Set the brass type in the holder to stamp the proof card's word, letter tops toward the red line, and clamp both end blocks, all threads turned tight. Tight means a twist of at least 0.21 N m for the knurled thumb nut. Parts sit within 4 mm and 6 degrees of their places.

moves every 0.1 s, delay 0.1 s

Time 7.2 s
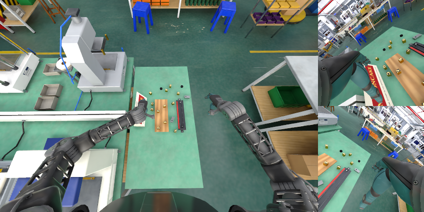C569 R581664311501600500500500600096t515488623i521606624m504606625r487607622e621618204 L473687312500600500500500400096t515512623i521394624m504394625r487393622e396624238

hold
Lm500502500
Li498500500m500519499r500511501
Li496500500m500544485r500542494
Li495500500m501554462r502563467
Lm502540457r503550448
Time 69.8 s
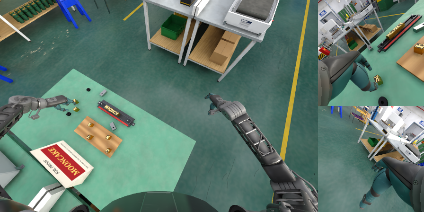C569 R581664310501600500500500600096t515488623i521606624m504606625r487607622e621618204 L343671311501600500432500427028t515483625i515423626m506457574r490460566e360581227

L501504500
hold
hold
hold
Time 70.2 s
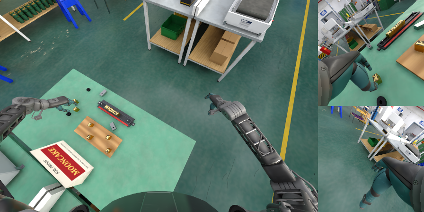C569 R581664310501600500500500600096t515488623i521606624m504606625r487607622e621618204 L343673311500600500432500427028t515483625i515423626m506457574r490460566e361582228

L500505501t500495500i500507500
L500510501
L501515500499501500500t500495500i500507500
L500516499t500495500i500507500
L501513500t500496500i500507500
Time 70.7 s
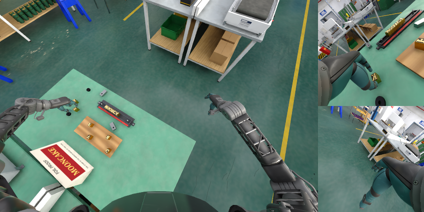C569 R581664310501600500500500600096t515488623i521606624m504606625r487607622e621618204 L343677311500600500431500427020t515479625i515430626m506457574r490460566e362585230

L500509500t500495500i500508500
Lt500495500i500503499
Lt500499500i500504499
Lt500493498i501510497m500500499
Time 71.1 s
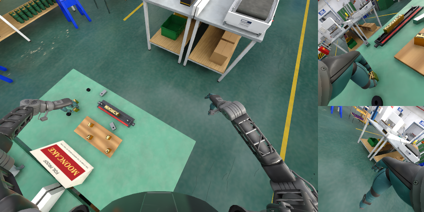C569 R581663311501600500500500600096t515488623i521606624m504606625r487607622e621618204 L343681311500600499431500427013t515474625i515436626m506457574r490460566e364588232

Lt500487496i502517495m500500497r500500497
Lt501482494i503520493
Li503518494m500500497r500500497
Lt502482495i503518494m500500497r500500497
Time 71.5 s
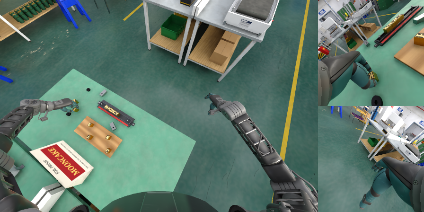C569 R581664310501600500500500600096t515488623i521606624m504606625r487607622e621618204 L343681311500600499431499427011t515474624i515438626m507457572r490460563e364588232

Lm500500497
L500499500m500500497r500500497
L500491500
L500481501m500500497r500499497
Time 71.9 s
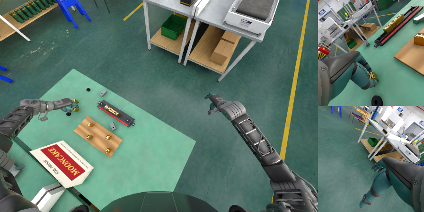C569 R581664310501600500500500600096t515488623i521606624m504606625r487607622e621618204 L343681311500600499431499428011t515474624i515438626m507456568r490460560e364588232

L499469501e490478489
L503462500500504499500m500500497r500499498
L516466498500517499500
L531476496500530499500m500499498r500499499
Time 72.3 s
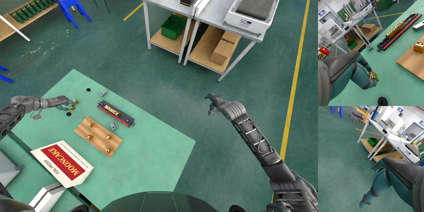C569 R581664311501600500500500600096t515488623i521606624m504606625r487607622e621618204 L344670311500600499430500429011t515474624i515438626m507456565r490459557e360580227

L541488495500539500500
L544496493500543500500
L545500493499544499500
L545500493499545499500
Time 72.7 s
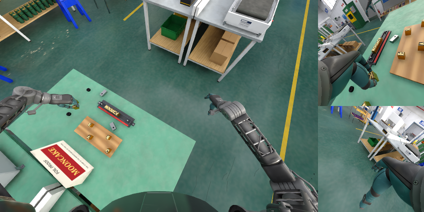C569 R581664310501600500500500600096t515488623i521606624m504606625r487607622e621618204 L359663309499600500404499474012t515474624i515438626m507455563r490458556e361579230

L545500493499545499500
L545500493499544500500
L545500493499544500500e512500522
L545500493500544499500e513499524
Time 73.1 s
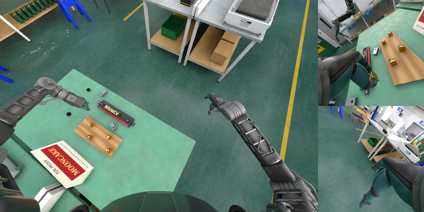C569 R581664310501600500500500600096t515488623i521606624m504606625r487607622e621618204 L378663305499600500407499538012t515474624i515438626m507455563r490458556e365580238

L545500493500544499500
L545500493499544500500
L545500493499544500500
L544499493500544500500
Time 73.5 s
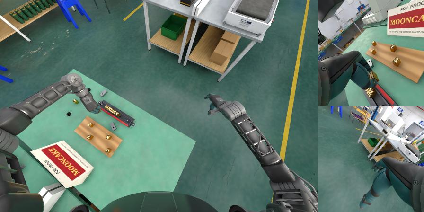C569 R581664310501600500500500600096t515488623i521606624m504606625r487607622e621618204 L397664302499600500450500586012t515474624i515438626m507455563r490458556e371581247

L544499492500544500500
L544500492500543500500
L542501494499540500500
L536505494499535500500e521501520
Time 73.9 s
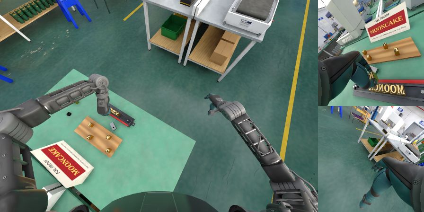C569 R581664310501600500500500600096t515488623i521606624m504606625r487607622e621618204 L416664299499600501513499599012t515474624i515438626m507455563r490458556e379581256

L526514496499525500500
L515522497500515500500
L506521498
L501515499500502500500
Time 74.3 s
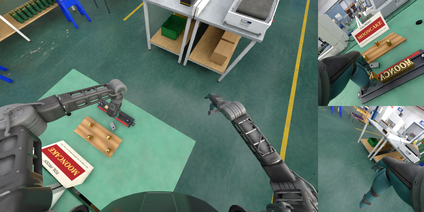C569 R581664310501600500500500600096t515488623i521606624m504606625r487607622e621618204 L427669297499600500550501587012t515474624i515438626m507455563r490458556e387583263

L500508500
L500503501
hold
hold
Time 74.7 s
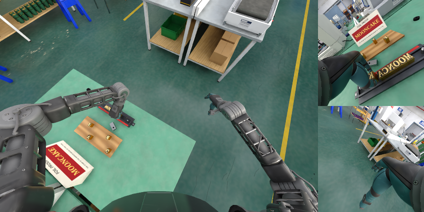C569 R581664310501600500500500600096t515488623i521606624m504606625r487607622e621618204 L428673297499600500552501586012t515474624i515438626m507455563r490458556e388585263

hold
L499500500500499499500
L498502501
L497504501500499499500
L498505501
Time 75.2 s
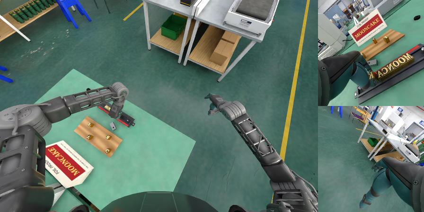C569 R581664310501600500500500600096t515488623i521606624m504606625r487607622e621618204 L427674297500600500551500586012t515474624i515438626m507455563r490458556e388586263

L499505501
L500505501
L500505500
L499505500
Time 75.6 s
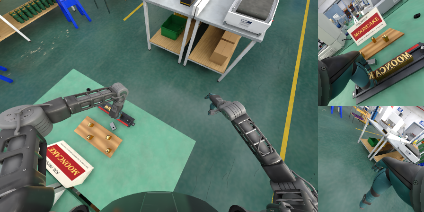C569 R581664310501600500500500600096t515488623i521606624m504606625r487607622e621618204 L427676298500600500550500586012t515474624i515438626m507455563r490458556e388587263

L499505500
L499504500
L500503500
hold
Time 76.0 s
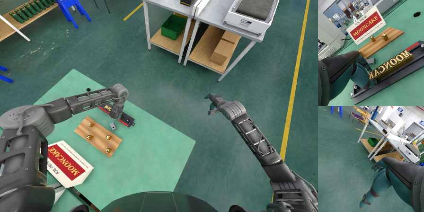C569 R581664310501600500500500600096t515488623i521606624m504606625r487607622e621618204 L426678298500600500550500586012t515474624i515438626m507455563r490458556e389588263

L500501500
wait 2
Lt501488497i502512496r500499500
L500500500t500497499i500503499r500499500
L500499500t500502500i500499500r500501500
L500497500t500504500i500497500r500501500
L500490500t500506500i500492500m500500501r500501501
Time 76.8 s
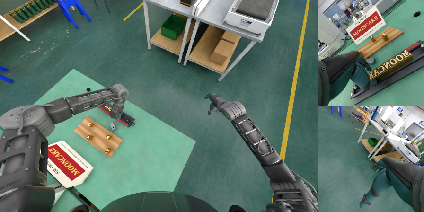C569 R581664310501600500500500600096t515488623i521606624m504606625r487607622e621618204 L426678298500600500551500586015t515476624i515437626m507455563r490458556e389588263

L498481501500501500500t500511500i500485499m500500502r500501505
L488476505500507500500t500506500i500489499m500501507r500501505
L475477509500515500500t500502500m500502508r500501506
L459485514500524500500m499501507r500501505
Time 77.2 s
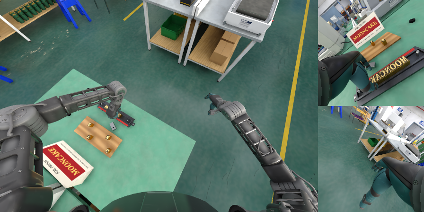C569 R581664311501600500500500600096t515488623i521606624m504606625r487607622e621618204 L423670299500600500557500582029t515484624i515423625m507456568r490459561e386584262

L447495518500531500500
L440500519500535500500t500499500i500501500m500499502r500500502
L438500520500537500500r500500501
L437500521501538501500e477484477
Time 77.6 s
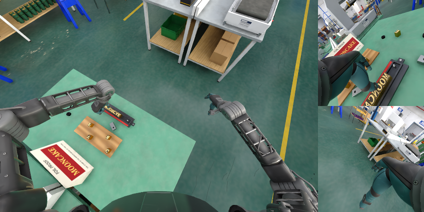C569 R581664310501600500500500600096t515488623i521606624m504606625r487607622e621618204 L400668306501600500587499549028t515483624i515423625m506457574r490460565e378578256

L437500521501538501500
L438500521501537500500
L437501520500537500500
L437501520501538501500
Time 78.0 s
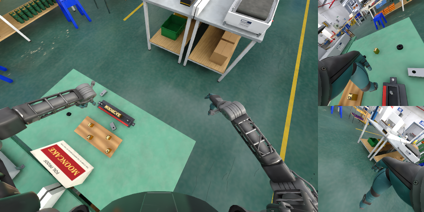C569 R581664310501600500500500600096t515488623i521606624m504606625r487607622e621618204 L374668315501600499600499496028t515483624i515424625m507456574r490460566e368572245

L438500520501538500500
L441500519501535500500
L446501518501532500500
L457506514501526500500
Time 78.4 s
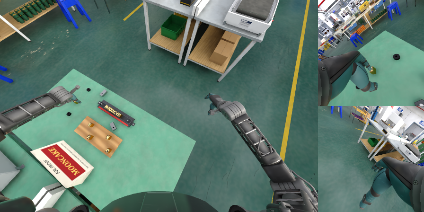C569 R581664310501600500500500600096t515488623i521606624m504606625r487607622e621618204 L348668323500600499584499446027t515483624i515424625m507456574r490460566e362571234

L468511510501519500500
L482513506502510500500
L494512503502504500500
L500508500
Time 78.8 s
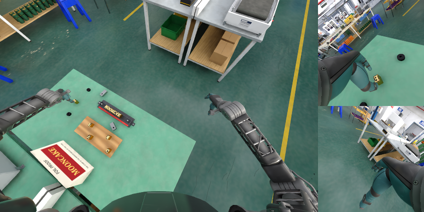C569 R581664310501600500500500600096t515488623i521606624m504606625r487607622e621618204 L337672327500600500570500428027t515483624i515424625m507456574r490460566e362573234

L500504500
L500502500
Le501497503
L500500500
